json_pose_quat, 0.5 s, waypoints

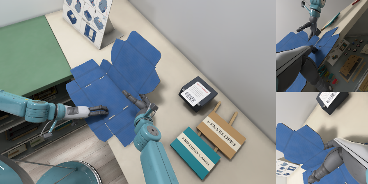R 608 -68 95, 25 97 -6, 63 -21 -74, 96, tips 15 -12 123, 21 106 124, 4 108 125. L 428 37 -26, 22 -15 -96, -80 54 -27, 96, tips 15 36 106, 21 -130 106, 4 -132 106. Base. Camera 371 -274 644, 40 31 -86, 64 -76 2
{"right": {"position": [0.608, -0.068, 0.095], "rotation": [0.605, -0.707, -0.172, -0.323], "gripper": 0.096, "thumb": [0.015, -0.012, 0.123], "index": [0.021, 0.106, 0.124], "middle": [0.004, 0.108, 0.125]}, "left": {"position": [0.428, 0.037, -0.026], "rotation": [0.064, -0.467, 0.874, -0.117], "gripper": 0.096, "thumb": [0.015, 0.036, 0.106], "index": [0.021, -0.130, 0.106], "middle": [0.004, -0.132, 0.106]}, "base": [0.000, 0.000, 0.000]}

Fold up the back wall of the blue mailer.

{"right": {"position": [0.562, -0.056, 0.090], "rotation": [0.497, -0.678, -0.369, -0.396], "index": [0.020, 0.093, 0.127], "middle": [0.002, 0.104, 0.126]}, "left": {"position": [0.426, 0.038, -0.037], "rotation": [0.050, -0.469, 0.877, -0.093], "index": [0.022, -0.126, 0.109], "middle": [0.005, -0.122, 0.114]}}
